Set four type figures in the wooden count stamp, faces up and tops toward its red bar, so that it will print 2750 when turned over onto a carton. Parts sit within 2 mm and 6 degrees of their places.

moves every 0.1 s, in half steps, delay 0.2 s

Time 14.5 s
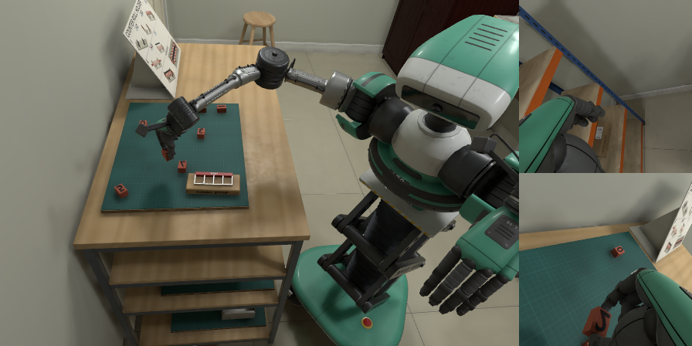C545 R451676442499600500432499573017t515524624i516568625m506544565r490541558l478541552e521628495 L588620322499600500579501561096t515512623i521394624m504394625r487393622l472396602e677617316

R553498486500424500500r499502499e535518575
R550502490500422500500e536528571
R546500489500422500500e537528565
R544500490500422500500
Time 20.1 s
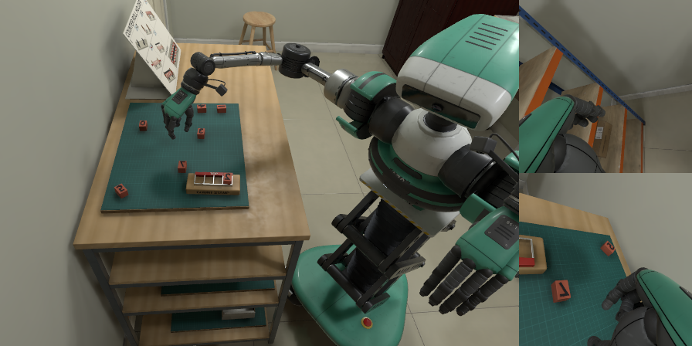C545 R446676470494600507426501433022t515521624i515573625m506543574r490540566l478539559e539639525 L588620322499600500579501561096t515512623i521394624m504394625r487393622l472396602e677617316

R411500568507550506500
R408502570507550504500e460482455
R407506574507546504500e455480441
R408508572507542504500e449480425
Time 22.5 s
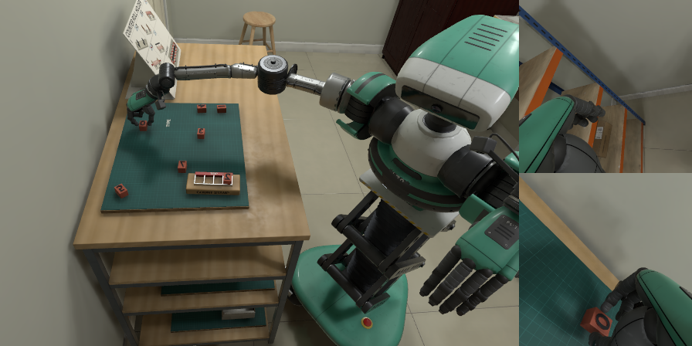C545 R413694496498598517401500485013t516527624i516567625m507543574r490540566l478539559e521639500 L588620322499600500579501561096t515512623i521394624m504394625r487393622l472396602e677617316

Rt500504500i500495500
Rt500502499i500498499
R500498500t500506498i501494498m500500498r500500498l501500499
R500488500t500510497i501490497m500500497r500500497l501500497
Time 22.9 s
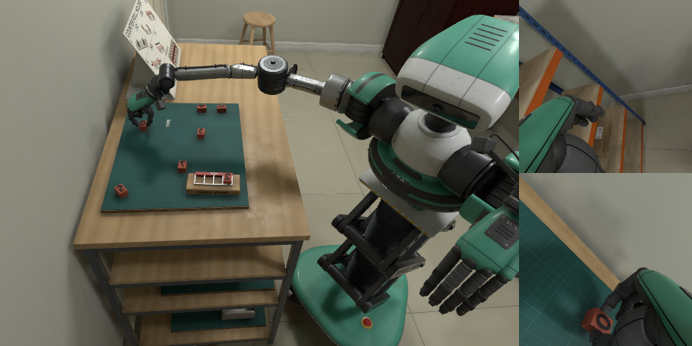C545 R413694496498598517401500485010t516529625i515565626m507543574r490540566l478539559e521639500 L588620322499600500579501561096t515512623i521394624m504394625r487393622l472396602e677617316

R500474500t500511497i501490497
R502452499i501490497m500500497r500500497
R511434490500502500500t501511497m500500497r500500497l501500498
R531428467m500500497l501501498
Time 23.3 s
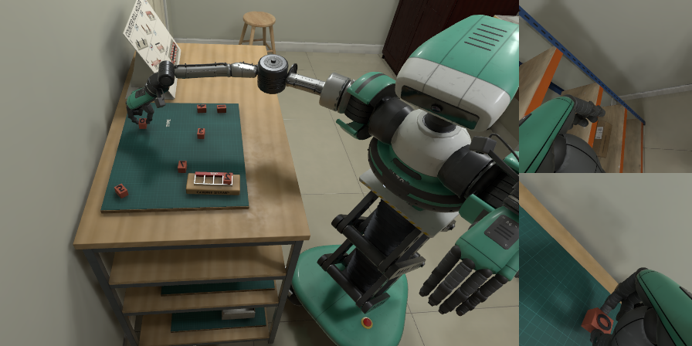C545 R413688495498598517401500485009t515530624i515564625m507544571r490540563l479539556e521638500 L588620322499600500579501561096t515512623i521394624m504394625r487393622l472396602e677617316

R553436443500502500500m500500497r500500497l500501498
R573456422500502500500m500500497l500500498
R583476409500504500500m500500497r500501497l500500498e532496551
R589492401500504500500
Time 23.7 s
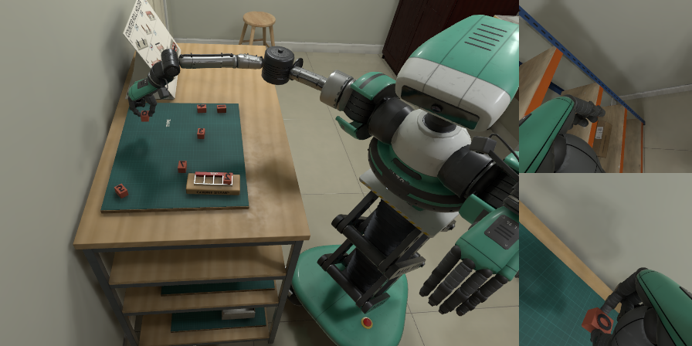C545 R422677486497598517401500486009t515530624i515564625m507544567r490540560l479540554e527635510 L588620322499600500579501561096t515512623i521394624m504394625r487393622l472396602e677617316

R589498399499504498500m500500497r500501498l500501498
R591502399499506498500
R591502399
R591502399500504498500m500501499r500501499l500501499
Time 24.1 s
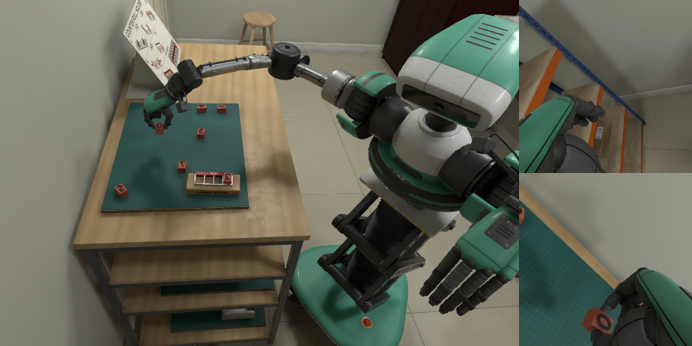C545 R440675466497598517401499490009t515530624i515564625m507544564r490541557l479541552e531635515 L588620322499600500579501561096t515512623i521394624m504394625r487393622l472396602e677617316

R591502399500504498500
R591502399500504498500e480484474
R589504399500504498500r499501499e478480466
R578506412e478482464
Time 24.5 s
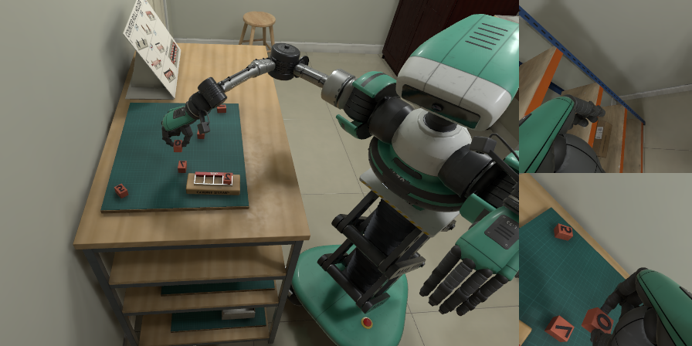C545 R458676446497598518400499493009t515530624i515564625m507545563r490542557l478542551e529634513 L588620322499600500579501561096t515512623i521394624m504394625r487393622l472396602e677617316

R565512430
R542516457499502498500
R522522477
R506518491
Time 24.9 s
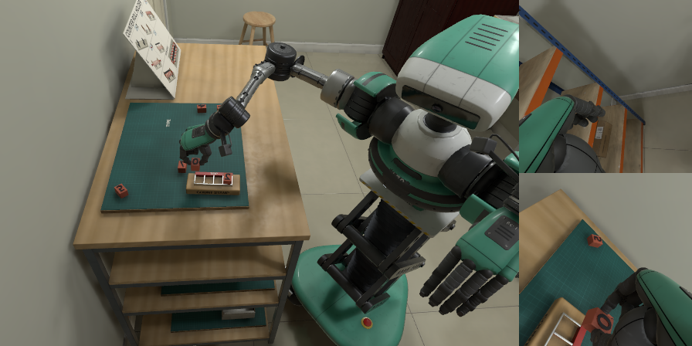C545 R471678432498598518400499494009t515530624i515564625m507545563r490542556l478542551e525632506 L588620322499600500579501561096t515512623i521394624m504394625r487393622l472396602e677617316

hold
hold
hold
R501500502
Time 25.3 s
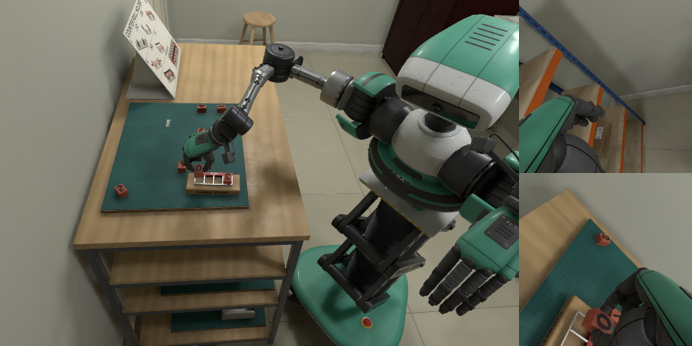C545 R472680430499598517400500494009t515530624i515564625m507545563r490542556l478542551e525632506 L588620322499600500579501561096t515512623i521394624m504394625r487393622l472396602e677617316

R501506502
R501510502
R500512502498500500500
R500512502
R500512500
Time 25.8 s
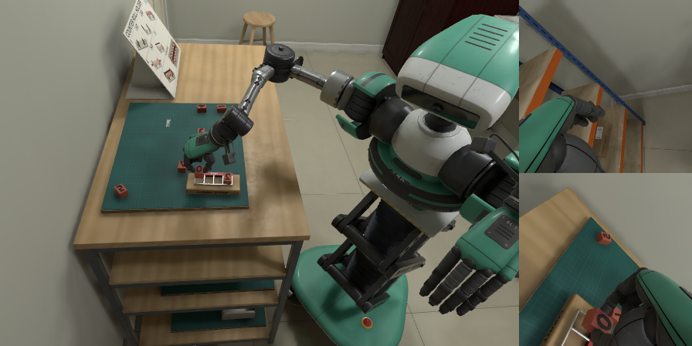C545 R472682431499599517400500494009t515530624i515564625m507545563r490542556l478542551e525633506 L588620322499600500579501561096t515512623i521394624m504394625r487393622l472396602e677617316

R500510500
R500510500
R500512500
R500512500
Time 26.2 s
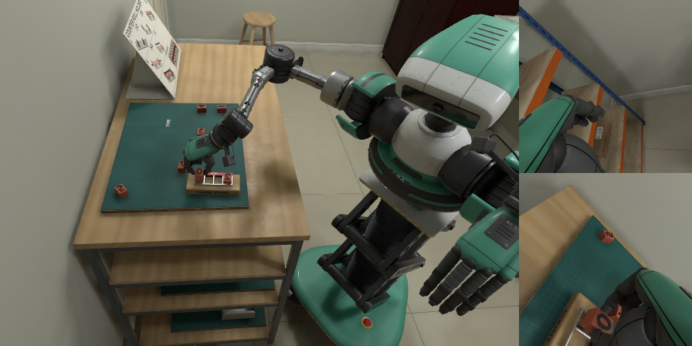C545 R472684431499599517400500494009t515530624i515564625m507545563r490542556l478542551e525633506 L588620322499600500579501561096t515512623i521394624m504394625r487393622l472396602e677617316

R500512500
R500512500
R500512500
R502512500
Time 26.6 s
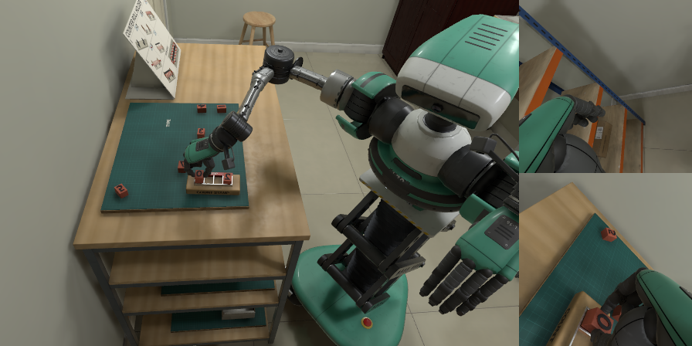C545 R472687431499599517400500494009t515530624i515564625m507545563r490542556l478542551e525634506 L588620322499600500579501561096t515512623i521394624m504394625r487393622l472396602e677617316

R500510502
hold
hold
hold
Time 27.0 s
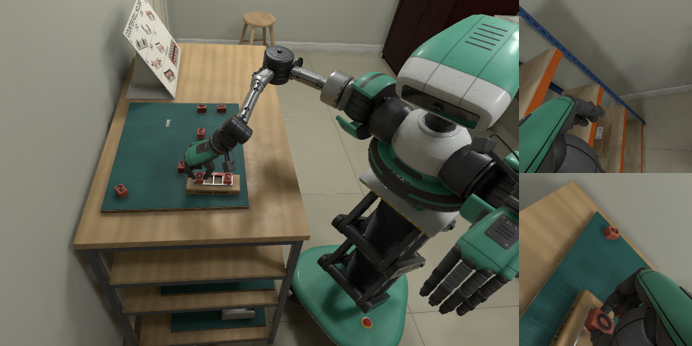C545 R472688431499599516400500494009t515530624i515564625m507545563r490542556l478542551e525634506 L588620322499600500579501561096t515512623i521394624m504394625r487393622l472396602e677617316

Rt501508498i501492498r500501500
R500504500t500503499i500497499r500501500
Rt500499500i500501500r500499500
R500502500t500499500i500501500r500499500
R500500502t500498500i500502500
R500496500t500498500i500502500
R500488500t500494500i500506500m500500502r500500501l500499501
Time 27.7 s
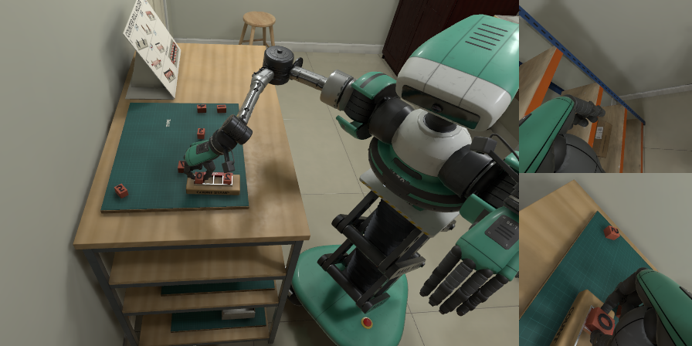C545 R472689431499599517400500494013t515528624i515566625m507545563r490542556l478542551e525634506 L588620322499600500579501561096t515512623i521394624m504394625r487393622l472396602e677617316

R500478500t500494500m500499505r500498503
R496460499498504500500m500500506r500499506l501498505
R484446498496508501500t500497500i500502500m499500506l501499504
R451446492489518501500t500494500i500506500m499500506r500500503l501498504e491478479
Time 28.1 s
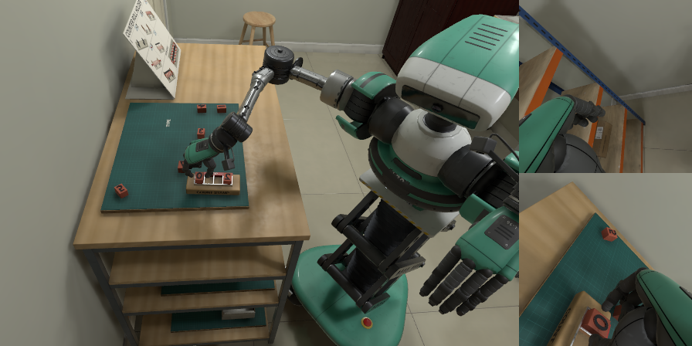C545 R471683431499599516400500496021t515522624i515572625m507544568r490540560l478540554e525634506 L588620322499600500579501561096t515512623i521394624m504394625r487393622l472396602e677617316

R421460486484530500500r500500502l500500504
R403476484477538502500m500500502r500500502l500500504
R401490483474542504500m500500502r500500502
R403498484473546508500r500500502
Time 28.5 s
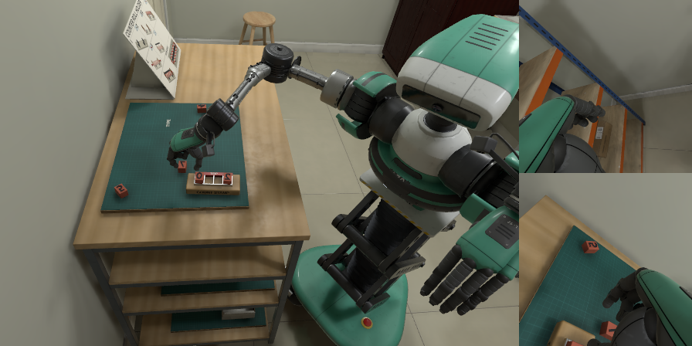C545 R458676428501600506401500513029t515517624i515577625m506544573r490540563l478539558e522630499 L588620322499600500579501561096t515512623i521394624m504394625r487393622l472396602e677617316

R407500485473546510500r500500502
R409502485474546514500
R409502485476546515500e485502428
R407508483478544515500e487504414
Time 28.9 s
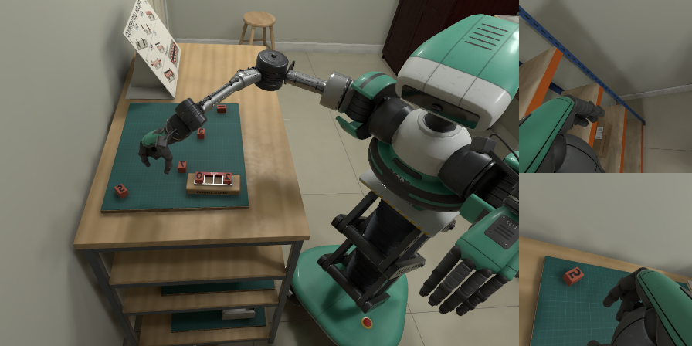C545 R436676424493599486412500547029t515516624i515578625m506544574r490540566l478539560e518631487 L588620322499600499579501561096t515512623i521394624m504394625r487393622l472396602e677617316

R407514483480540515500
R423526485484532515500
R443534488489524512500
R468534494494516509500
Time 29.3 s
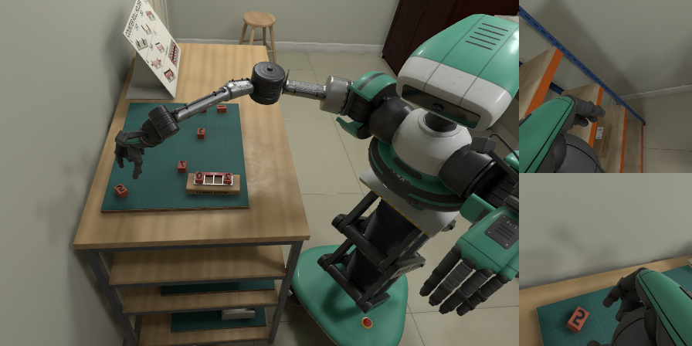C545 R420678421481596478425501566029t515516624i515578625m506544574r490540566l478539560e516633469 L588620322499600500579501561096t515512623i521394624m504394625r487393622l472396602e677617316

R488530499
R498516501499504504500
hold
hold
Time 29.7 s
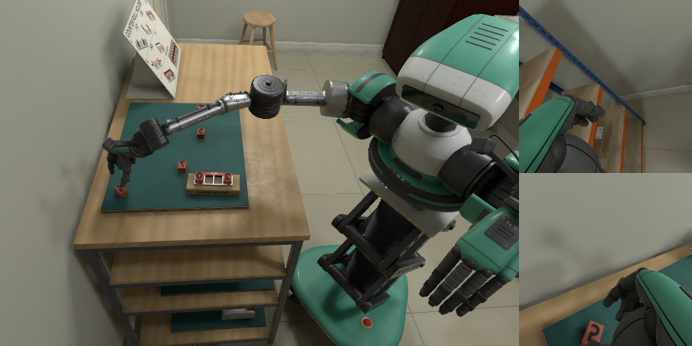C545 R416684420476594477430500572029t515516624i515578625m506544574r490540566l478539560e516636463 L588620322499600500579501561096t515512623i521394624m504394625r487393622l472396602e677617316

hold
R502512499500498500500
R503524497
R503534497
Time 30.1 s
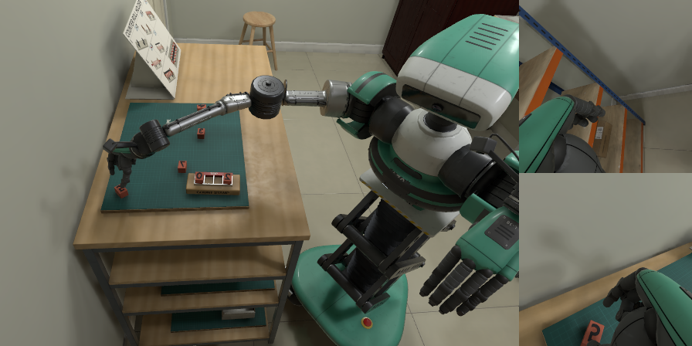C545 R416686420476594476430500571029t515516624i515578625m506544574r490540566l478539560e516637463 L588620322499600500579501561096t515512623i521394624m504394625r487393622l472396602e677617316

R503536497t500502500i500498500
R502534499t500505500i500496500
R500526500i500496500
R500516500i500496500
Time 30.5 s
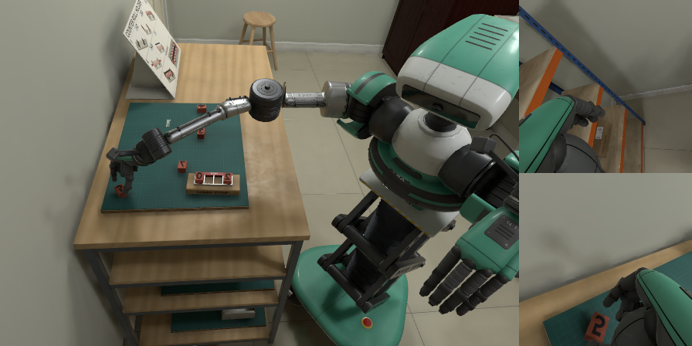C545 R417693419476594476430500571026t515519624i515575625m506544574r490540566l478539560e516640463 L588620322499600500579501561096t515512623i521394624m504394625r487393622l472396602e677617316

R500510500t500503500i500496500
Rt500503500i500496500
Ri500496500
Rt500503500i500496500
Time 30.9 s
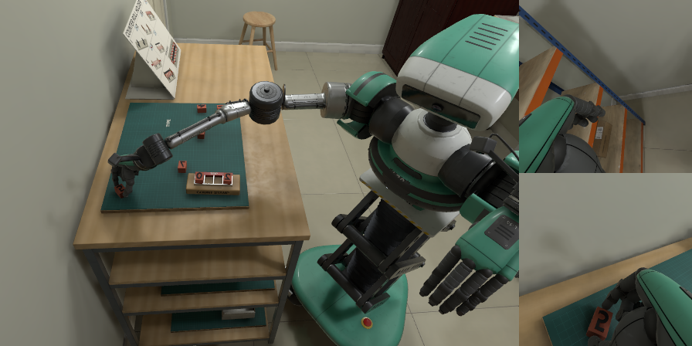C545 R417695419476594476430500571021t515522624i515572625m506544574r490540566l478539560e516641463 L588620322499600500579501561096t515512623i521394624m504394625r487393622l472396602e677617316

Rt500503500i500496500
Rt501500500i500499500
R500494500t500504499i500495499m500500499r500500499l501500499
R500484500t501509498i501491498m500500497r500500497l501500497
R502468500500496500500t500511498i501490498
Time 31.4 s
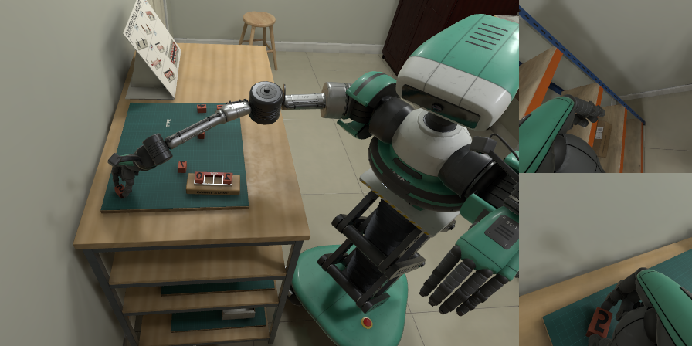C545 R416694419476594476430500571018t515523624i515569625m506544574r490540565l479539559e516641463 L588620322499600500579501561096t515512623i521394624m504394625r487393622l472396602e677617316

R504450501500490500500t500511498i501489497m500500497r500500497
R513438505500476500500m500500497r500500497l501500498e498464557
R529434509500456500500t501511498m500500497l501500498
R546444516500440500500m500500497r500500497l500500498
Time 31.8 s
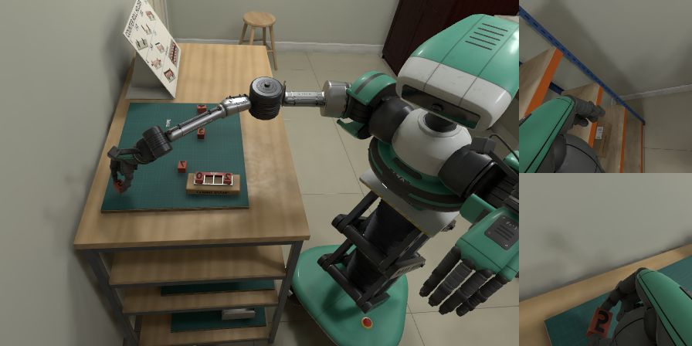C545 R417686419477594475425500566017t515524624i515568625m506544571r490540562l479539556e515637468 L588620322499600500579501561096t515512623i521394624m504394625r487393622l472396602e677617316

R558460517500432500500m500500497r500501497l500500498
R560474515500430500500
R561486513498430500500m500500497r500501497l500501498
R559492513499428498500
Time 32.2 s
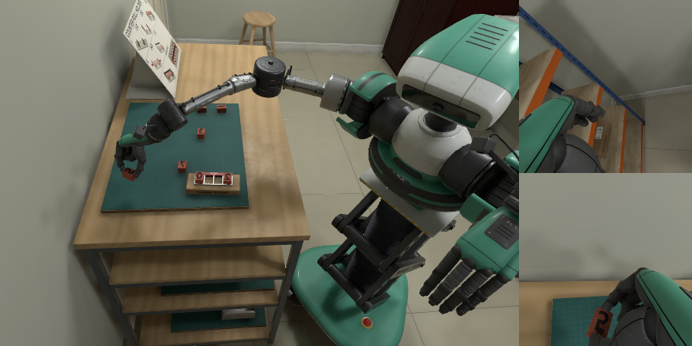C545 R428677422490594468404499528017t515524624i515568625m506544567r490541559l479540554e519634491 L588620322499600500579501561096t515512623i521394624m504394625r487393622l472396602e677617316

R556498514500428498500m500500497r500501498l500501498
R555498512500428500500
R555500512498428500500
R555500512498426500500i502490498m500501499r499502499l500501499e511502523
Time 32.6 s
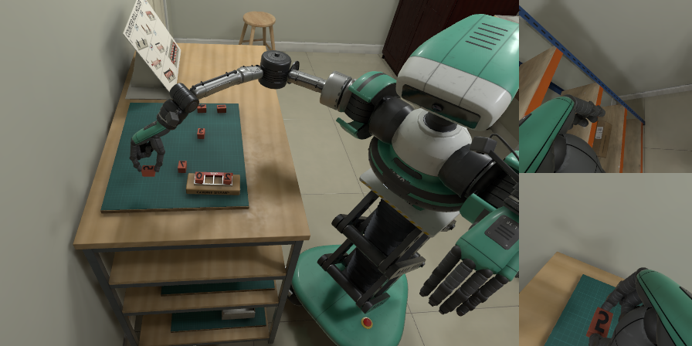C545 R442676424508594467404499473017t515524624i515568625m506544564r490542556l478541552e524636504 L588620322499600500579501561096t515512623i521394624m504394625r487393622l472396602e677617316

R553500511500426500500
R553498509500428500500
R557502510500428498500
R560500509499428498500
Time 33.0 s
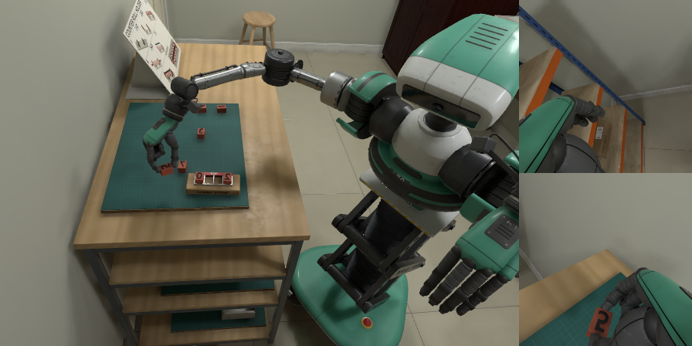C545 R453676427523594475428499431017t515525624i516569625m506545563r490543556l478542551e526637508 L588620322499600500579501561096t515512623i521394624m504394625r487393622l472396602e677617316

R562502509499428498500
R564502510498430500500
R567504511500430500500
R569506511500436498500
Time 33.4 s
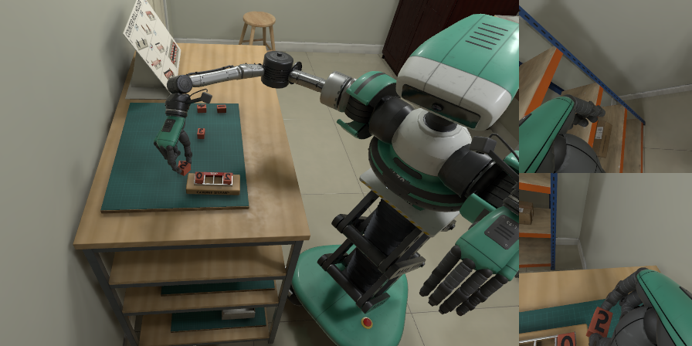C545 R464676429531594486463499407017t515525624i516569625m506545563r490543556l478542551e525639506 L588620322499600500579501561096t515512623i521394624m504394625r487393622l472396602e677617316

R565510510500446498500
R550514506500462498500
R528520505500476498500e499498498
R512518501500488498500
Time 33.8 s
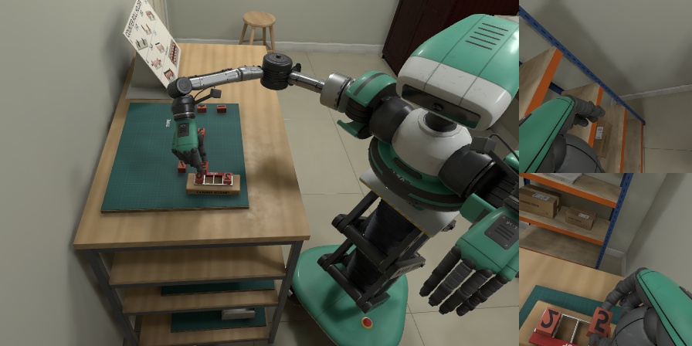C545 R477678432534594499500499400017t515525624i516569625m506545563r490543556l478542551e524640506 L588620322499600500579501561096t515512623i521394624m504394625r487393622l472396602e677617316

R502510500
hold
hold
R502500500
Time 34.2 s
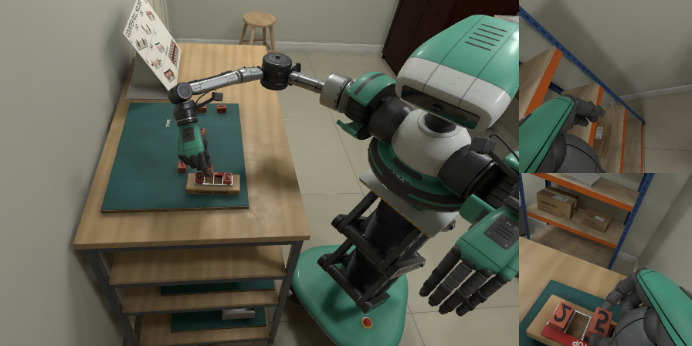C545 R478680432534594501505499400017t515525624i516569625m506545563r490543556l478542551e524639505 L588620322499600500579501561096t515512623i521394624m504394625r487393622l472396602e677617316

hold
R500504500
R499508498502502500500
R499512498
R500512498502502499500
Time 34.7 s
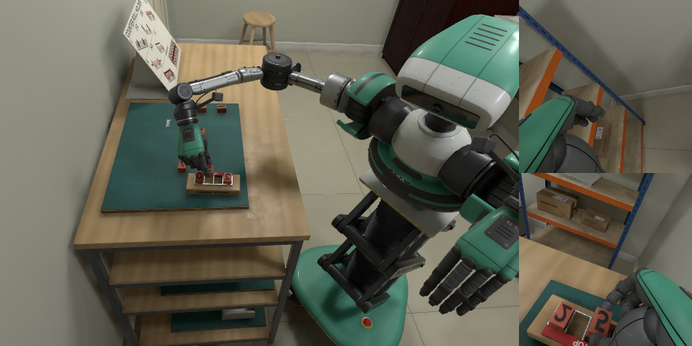C545 R478681432534594501505499400017t515525624i516569625m506545563r490543556l478542551e524639505 L588620322499600500579501561096t515512623i521394624m504394625r487393622l472396602e677617316

R500512500
R500510500
R500512500
R502512500
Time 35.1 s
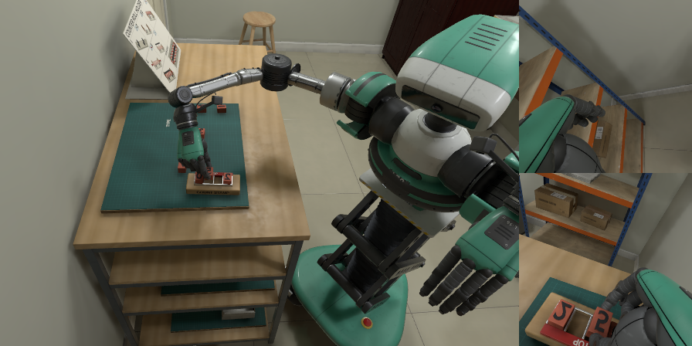C545 R478683431535594502504500400017t515525624i516569625m506545563r490543556l478542551e524640505 L588620322499600500579501561096t515512623i521394624m504394625r487393622l472396602e677617316

R502512500
R500510500
R500512500
R500512500
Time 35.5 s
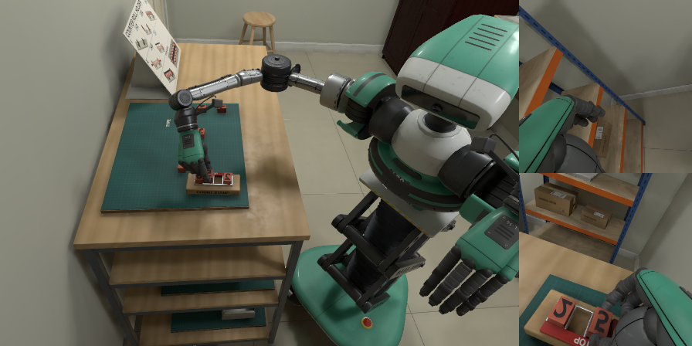C545 R478686431535594501504500400017t515525624i516569625m506545563r490543556l478542551e524641505 L588620322499600500579501561096t515512623i521394624m504394625r487393622l472396602e677617316

R500512502
R500510500
R500506500
hold
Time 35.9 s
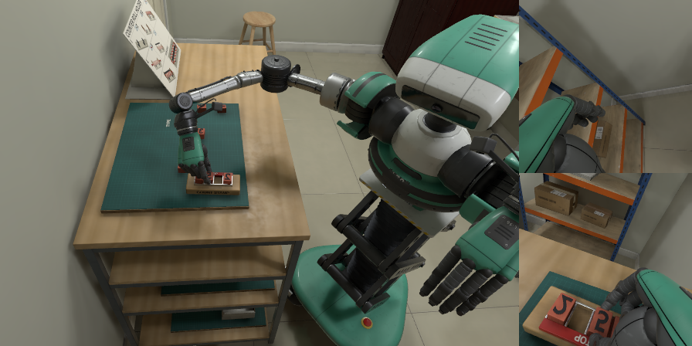C545 R478688432535594501504500400017t515525624i516569625m506545563r490543556l478542551e524641505 L588620322499600500579501561096t515512623i521394624m504394625r487393622l472396602e677617316

R500500500
hold
hold
hold
hold
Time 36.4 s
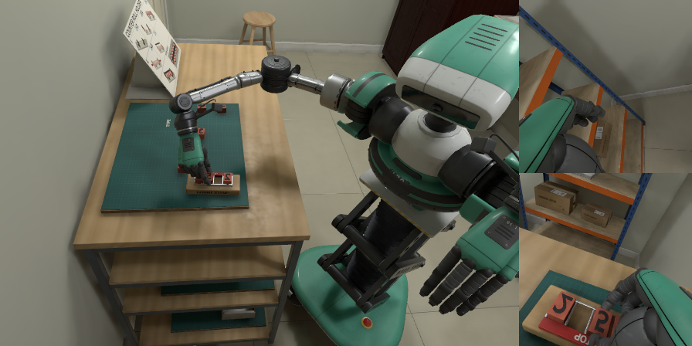C545 R478688431535594502504500400017t515525624i516569625m506545563r490543556l478542551e524641505 L588620322499600500579501561096t515512623i521394624m504394625r487393622l472396602e677617316

hold
Rt501506499i500494499
R502502500t500501500i500499500
R502500500t500499500i500501500
Rt500498500i501502500
R500498500t500497500i500502500
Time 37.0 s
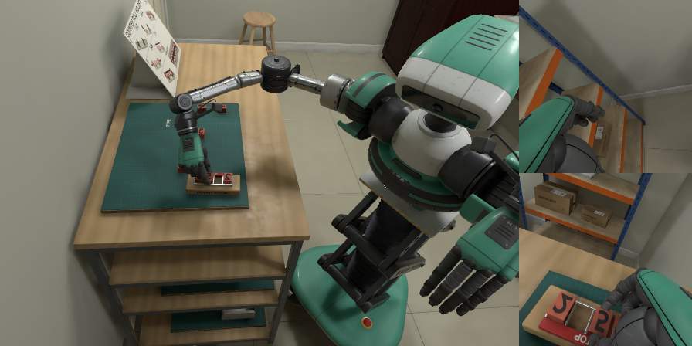C545 R478688431535594502504500400019t515524624i515570625m506545563r490543556l478542551e524641505 L588620322499600500579501561096t515512623i521394624m504394625r487393622l472396602e677617316

R500496500t500497500i500502500
R500488500t500493500i500505500m500499504r500499502l500499501
R500478500i500505500m500498507r500498506l501498505
R497458503499498504500t500496500m500498508r500498504l500499504
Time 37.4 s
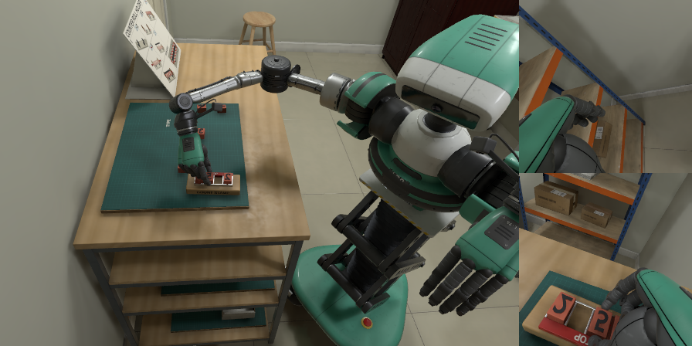C545 R478687431535594502504500400023t515520624i516573625m506545563r490543556l478542551e524641505 L588620322499600500579501561096t515512623i521394624m504394625r487393622l472396602e677617316

R489444510500498508500m500500506r501497504l501498504
R462446530499500518500m500501505r501498504l501499504
R435462552499500529500l501499504
R418482564498500534500m500500502r500500502
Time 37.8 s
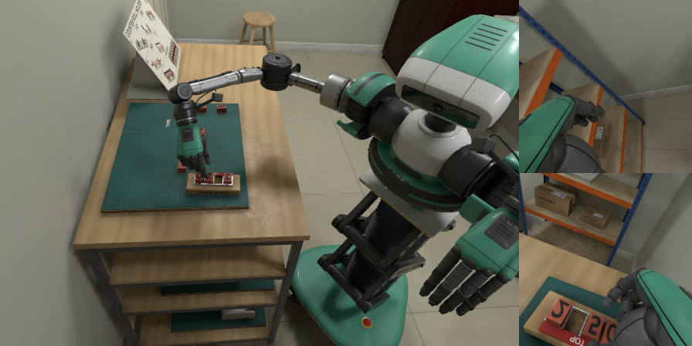C545 R475678434529596502504500400029t515516624i516577625m506543572r490540562l478539556e524639506 L588620322499600500579501561096t515512623i521394624m504394625r487393622l472396602e677617316

R418502564499500537500r499500502
R433522551498500531500l500500501
R456534536499498522500
R477536519501498513500r500501501
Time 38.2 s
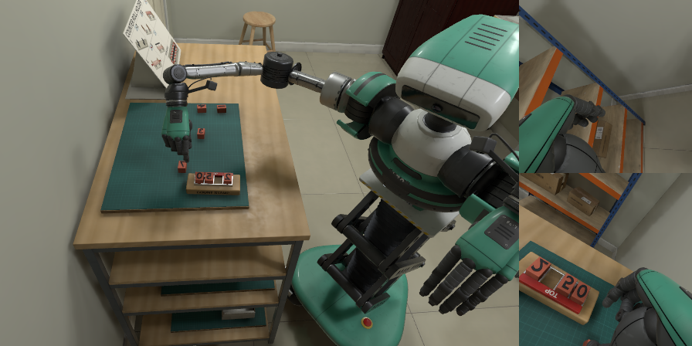C545 R458678446506600500504500400029t515516624i516577625m506544574r490539565l479539559e525639507 L588620322499600500579501561096t515512623i521394624m504394625r487393622l472396602e677617316

R492530508500500506500
hold
R502506500500500502500
hold
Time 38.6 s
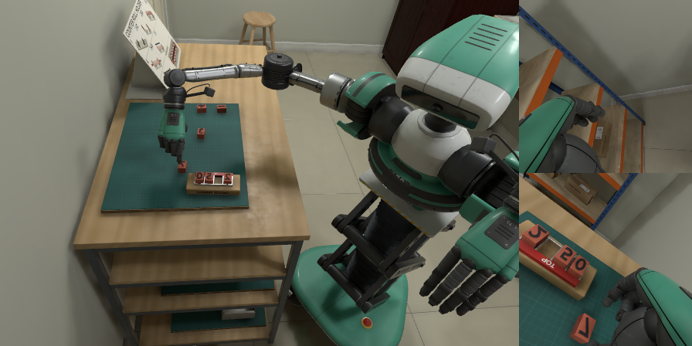C545 R455684448500600500505500400029t515516624i516577625m506544574r490540566l479539560e526640508 L588620322499600500579501561096t515512623i521394624m504394625r487393622l472396602e677617316

hold
hold
R500510500
R502522499
R502532499e501500502
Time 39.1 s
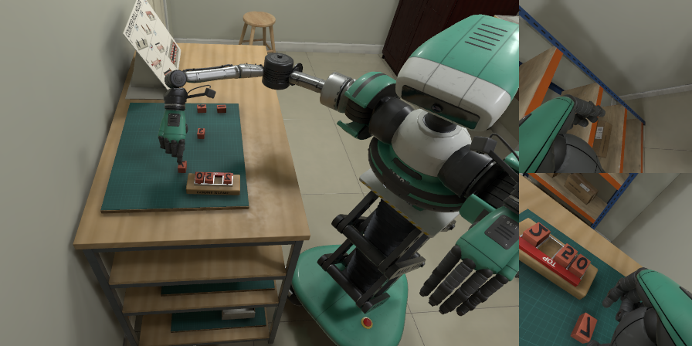C545 R455685448500600500505500400029t515516624i516577625m506544574r490540566l479539560e526640508 L588620322499600500579501561096t515512623i521394624m504394625r487393622l472396602e677617316

R502536500t500503500i499497500
R501532502t500505500i499495500
R501528502
R500516500t500504500i500495500
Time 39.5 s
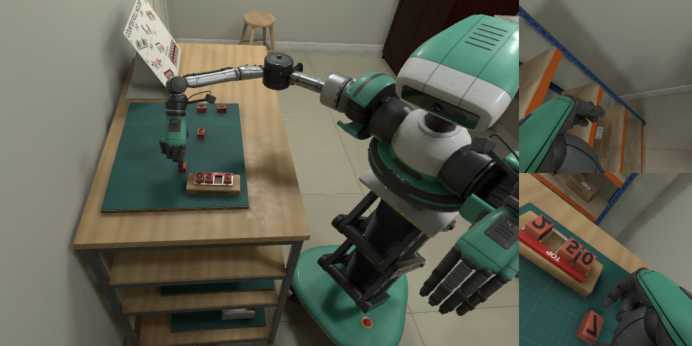C545 R456691448500600500505500400026t515518624i515575625m506543574r490540566l479539560e526641509 L588620322499600500579501561096t515512623i521394624m504394625r487393622l472396602e677617316

R500510500t500504500i500495500
Ri500495500
Rt500504500i500494500
Rt500501500i500498500
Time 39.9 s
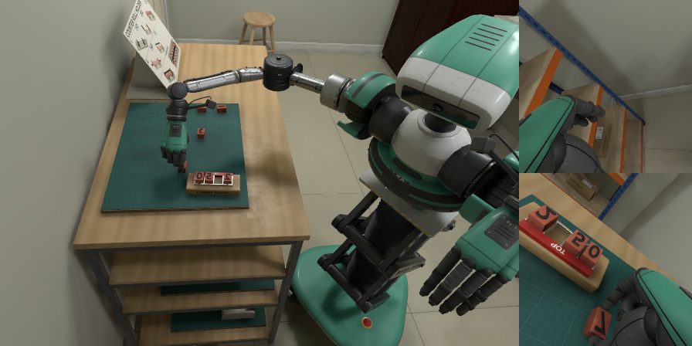C545 R456694448500600500505500400019t515522624i515570626m506543574r490540566l479539560e526642509 L588620322499600500579501561096t515512623i521394624m504394625r487393622l472396602e677617316

Rt501505499i501494498m500500499r500500499l500500499
Rt501509498i502490497m500500497r500500497l501500497
R500494500t501511498i502488497
R500482500t500512498m500500497r500500497l501501497
R502462499m500500497r500500497l501501497
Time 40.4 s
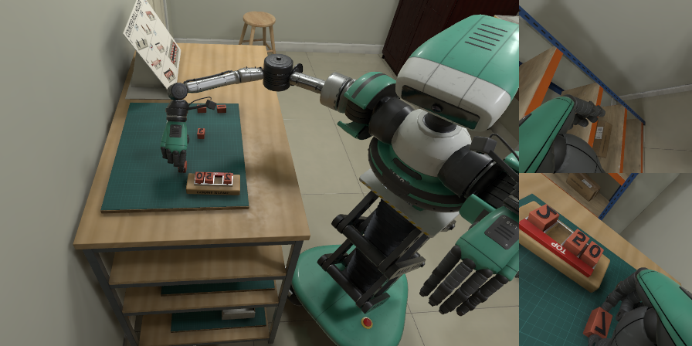C545 R456694448500600500505500400017t515523624i516568625m506543572r490540563l479539557e526642509 L588620322499600500579501561096t515512623i521394624m504394625r487393622l472396602e677617316

R505440497t501511498m500500497
R524426485m500500497r500500497l500500498
R558424467500498500500m500500497r500501497l500500498
R591442451
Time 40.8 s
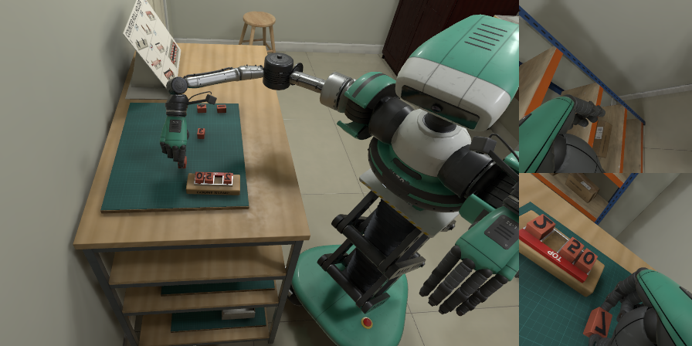C545 R456685448500600500505500400017t515524624i516568625m506544569r490540561l479540555e527640510 L588620322499600500579501561096t515512623i521394624m504394625r487393622l472396602e677617316

R609468443m500500497r500501498l500501498
R607492444498500500500
R591506451
R565514465m500501498r500501499l500501499
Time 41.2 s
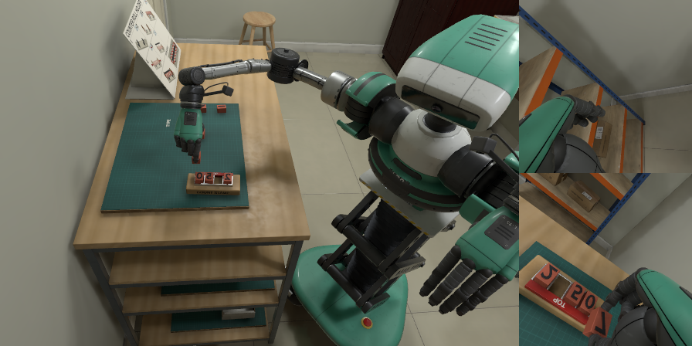C545 R477676437499600500506500400017t515524624i516568625m506544565r490541558l479541552e533639518 L588620322499600500579501561096t515512623i521394624m504394625r487393622l472396602e677617316

R536522480
R514520493
R504512499r499501499
hold
